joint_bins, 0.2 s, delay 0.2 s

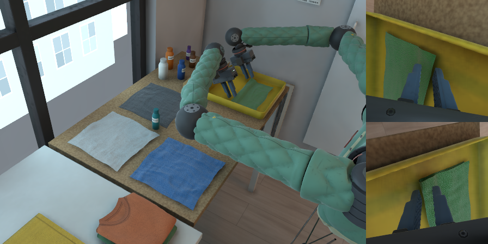R joints 90 66 -95 96 106 -113 -58, 669 -517 818, -55 0 -84, -84 -1 55, 18. L joints 83 -4 -86 71 114 -99 -12, 668 -308 818, -54 -1 -84, 84 0 -54, 19. Torso joints 503. Base. Camera 225 941 1661, 38 -69 -62, -85 -52 6

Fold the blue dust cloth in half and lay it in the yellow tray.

131 132 132 133 123 133 128 42 133 129 129 133 121 131 131 44 128 128 128 128
